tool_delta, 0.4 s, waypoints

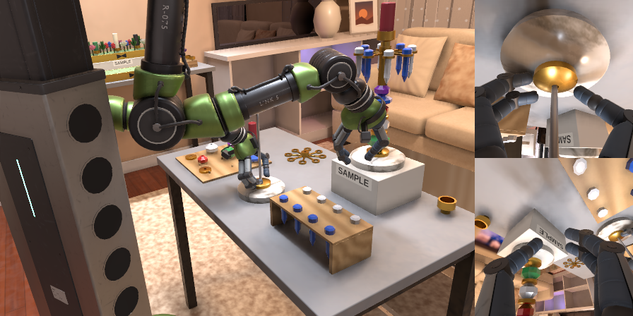R 250 358 828, 4 94 34, -99 0 11, 31, tips 0 -24 146, 12 24 147, -12 24 147. L 38 509 1028, 37 91 -19, 50 -2 86, 48, tips 0 34 131, 12 -35 135, -12 -27 129. Base. Camera 538, -3 39 92, 100 7 0

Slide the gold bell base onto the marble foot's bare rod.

R500500500500500500501t500500500i500500500m500500500 L510501492500500500503t500501500i500500500m500496502 B500500500
